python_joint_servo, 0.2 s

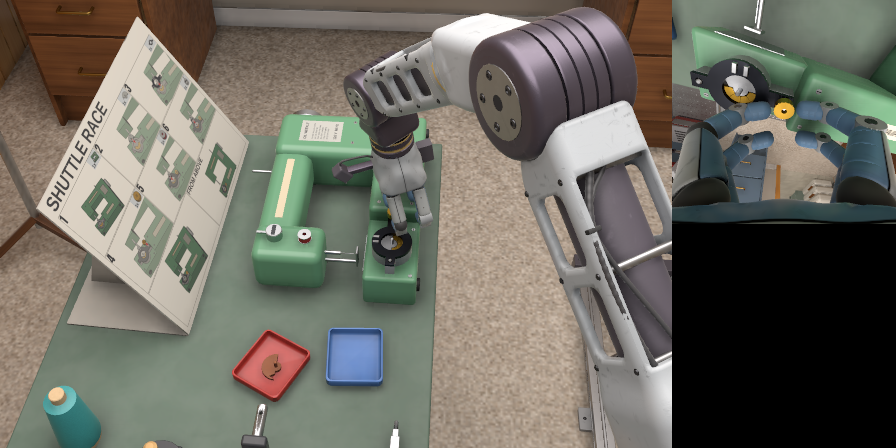R joints 58 45 87 -11 50 20, 584 -548 91, -14 -6 -99, 33 -94 1, 24, tips 18 -20 130, 18 20 130, -18 20 130, -18 -20 130. Torso joints 410. Base. Camera 550 275 999, 11 -65 -75, -99 -12 -4
arm.servo_j([1.007, 0.782, 1.526, -0.196, 0.873, 0.357])
arm.gripper.move(0.024)
arm.move_thumb(0.018, -0.020, 0.130)
arm.move_index(0.018, 0.020, 0.130)
arm.move_middle(-0.018, 0.020, 0.130)
arm.move_ring(-0.018, -0.020, 0.130)
torso.move(0.410)
base.move(0.000, 0.000, 0.000)

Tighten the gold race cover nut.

arm.servo_j([1.008, 0.761, 1.568, -0.213, 0.771, -0.111])
arm.move_middle(-0.018, 0.019, 0.130)
arm.move_ring(-0.018, -0.019, 0.130)
